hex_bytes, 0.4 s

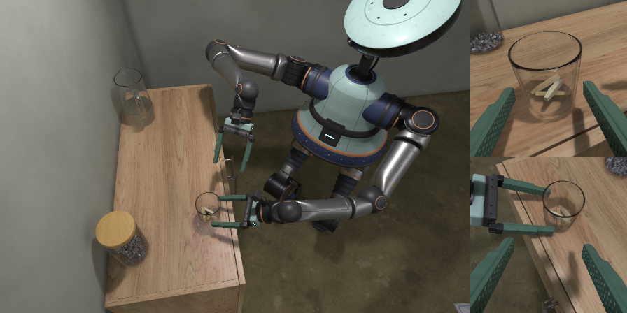R -10 759 531, -23 76 -61, -93 1 36, 80. L -44 867 421, -91 37 18, 20 1 98, 80. Camera 917, 1 80 59, 100 -1 0

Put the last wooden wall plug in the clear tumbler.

8007FF8008008008000088307FE508800800800000
